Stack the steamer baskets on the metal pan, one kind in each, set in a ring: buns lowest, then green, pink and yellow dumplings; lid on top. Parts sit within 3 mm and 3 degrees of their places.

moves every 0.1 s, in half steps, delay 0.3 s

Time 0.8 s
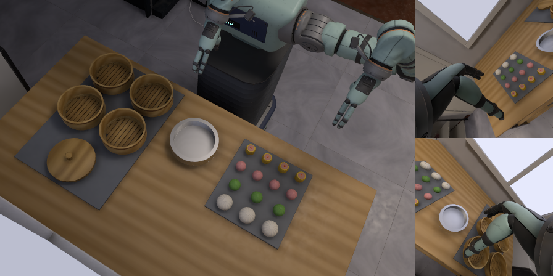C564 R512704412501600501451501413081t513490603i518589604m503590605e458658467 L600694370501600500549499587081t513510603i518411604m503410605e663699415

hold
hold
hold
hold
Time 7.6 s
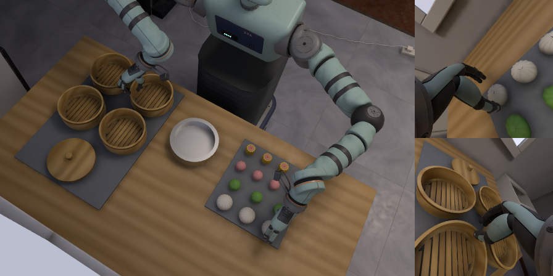C564 R452754415500600500404501472022t513523604i518557605m503559605e432685479 L566764308500600500549500587062t513498605i518424606m504423605e631721380

hold
hold
hold
hold
R500494503 L499494504
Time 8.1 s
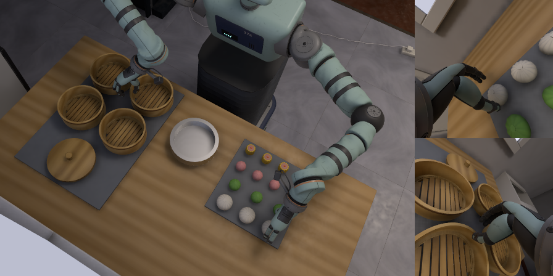C564 R449757415500600500404500473028t513519604i518560605m503560606e430687479 L566764308500600500549500587062t513498605i518424606m504423605e631721380

R501494506 L499492504
hold
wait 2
R500510503
R502526504
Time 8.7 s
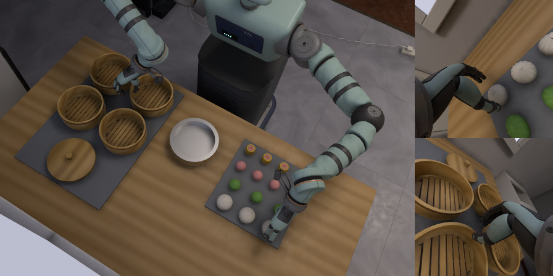C564 R449757416500600500404500473028t513519604i518560605m503560606e430687480 L566763308500600500549500587062t513498605i518424606m504423605e631721380

R502540504500498500500
R502544504
R500536503
R500524503
